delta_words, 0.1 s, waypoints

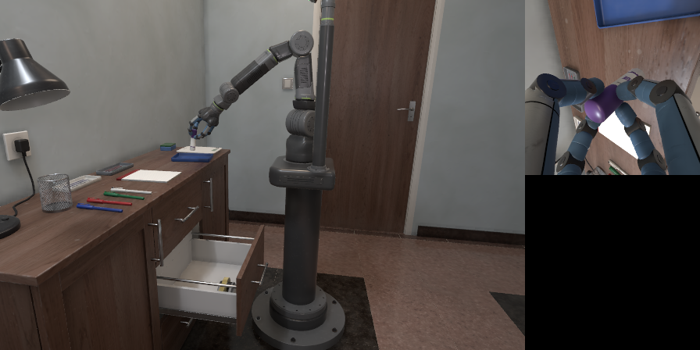R -306 217 1511, -64 76 12, 40 46 -80, 22, tips 0 -23 145, 16 0 145, -1 16 145, -21 0 146. Camera 1164, 0 26 97, 100 -2 0

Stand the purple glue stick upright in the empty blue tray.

R left 12 up 1 away 35 tipaway 1 tipleft 4 close 15t500511495i486502493m500489494r517495492
